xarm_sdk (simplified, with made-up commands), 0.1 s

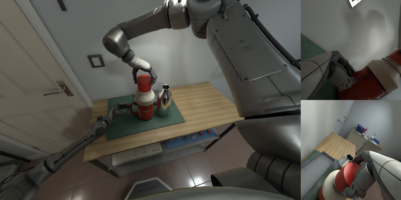R 606 -71 1166, 1 0 -100, -16 -99 0, 74, tips 11 7 134, 25 96 135, 6 98 135, -12 93 131. L 602 38 964, 1 -100 0, -100 -1 -1, 8, tips 16 -37 134, 23 -61 135, 6 -61 135, -11 -61 132. Base. Head -11 46. Camera 136 -14 1499, 68 -14 -72, -19 -98 0
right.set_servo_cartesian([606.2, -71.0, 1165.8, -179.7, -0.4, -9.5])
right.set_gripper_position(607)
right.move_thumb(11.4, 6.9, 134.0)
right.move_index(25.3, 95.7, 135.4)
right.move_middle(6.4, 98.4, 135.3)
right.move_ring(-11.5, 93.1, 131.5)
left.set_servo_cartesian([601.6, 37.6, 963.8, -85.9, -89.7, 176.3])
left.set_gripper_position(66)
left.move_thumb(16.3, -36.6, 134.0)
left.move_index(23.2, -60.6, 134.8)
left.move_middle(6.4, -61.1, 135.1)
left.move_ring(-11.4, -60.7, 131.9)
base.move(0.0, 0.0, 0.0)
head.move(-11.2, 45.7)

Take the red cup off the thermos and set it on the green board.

right.set_servo_cartesian([606.4, -70.6, 1170.9, -179.8, -0.4, -9.5])
right.set_gripper_position(485)
right.move_thumb(15.4, 53.9, 123.0)
right.move_index(23.2, 69.0, 132.5)
right.move_middle(6.3, 84.6, 133.3)
right.move_ring(-11.2, 87.3, 131.2)
left.set_servo_cartesian([601.8, 37.8, 963.8, -29.6, -89.9, 119.9])
left.set_gripper_position(0)
left.move_thumb(21.3, -77.8, 112.9)
left.move_index(20.8, -38.6, 124.8)
left.move_middle(5.7, -48.5, 129.0)
left.move_ring(-11.2, -52.9, 129.0)
base.move(0.0, -0.1, 0.0)
head.move(-11.2, 45.6)
